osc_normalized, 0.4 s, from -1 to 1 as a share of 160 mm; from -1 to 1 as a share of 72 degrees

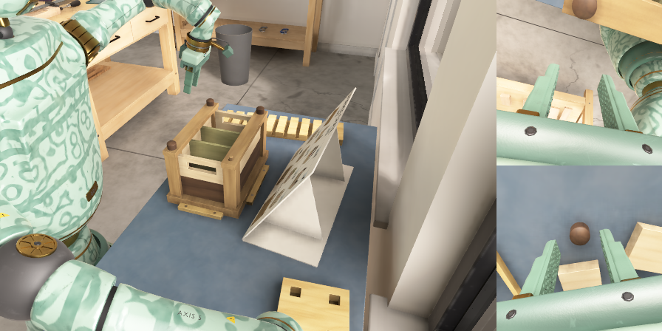R 605 -443 41, 0 0 -100, -24 -97 0, 44. L 352 331 234, -26 5 -97, -18 -98 0, 44. Base. Camera 591 -650 682, -5 80 -60, 100 7 0

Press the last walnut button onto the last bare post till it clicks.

[0.000, 0.001, -0.122, -0.004, -0.002, 0.000, 0.19, 0.000, 0.000, 0.000, 0.000, 0.000, 0.000, 0.21, 0.000, 0.000, 0.000]
